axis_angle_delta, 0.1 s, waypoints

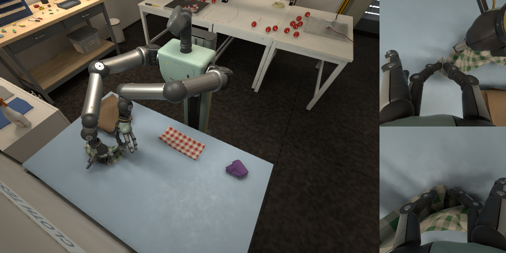R 703 -182 837, 13 16 -98, 68 -74 -3, 21, tips 0 -20 145, 23 101 131, 0 19 147, -23 101 130. L 599 -113 947, 53 4 -85, 8 -100 0, 0, tips 0 9 146, 23 -90 139, 0 -8 148, -23 -80 144. Base. Camera 874 486 1824, -52 -30 -80, -49 87 0

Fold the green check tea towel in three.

right position: -0.5 -0.1 -1.5; rotation: 0.26 0.30 0.92 0.3; gripper: 2.2; thumb: 0.0 0.0 0.1; index: 0.0 0.3 -0.3; middle: 0.0 0.0 0.0; ring: 0.0 0.0 0.0
left position: 0.0 0.0 0.0; rotation: -0.10 -0.03 -0.99 0.3; thumb: 0.0 -0.9 -0.4; index: 0.0 0.0 0.0; middle: 0.0 1.2 -0.5; ring: 0.0 0.0 0.0
base: 0.0 0.0 0.0
